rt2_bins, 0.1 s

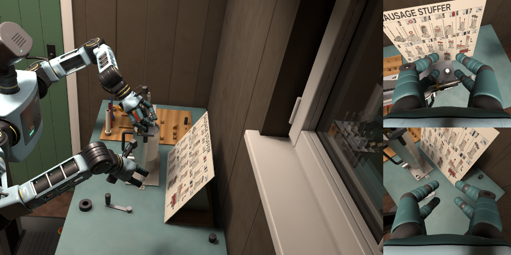R 534 -291 1080, 46 54 -71, 76 -64 0, 28, tips 19 -22 131, 19 22 131, -19 22 131, -19 -23 131. L 555 -22 1097, 68 -19 -71, -26 -97 1, 29, tips 19 23 131, 19 -23 131, -19 -23 131, -19 23 131. Base. Camera 571 -1144 1870, 11 82 -57, 99 -4 13

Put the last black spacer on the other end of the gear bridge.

0 128 128 128 128 128 128 190 128 128 128 128 128 128 128 128 128 128 128 128 121 131 134 128 128 128 189 128 128 128 128 128 128 128 128 128 128 128 128 128 128 128
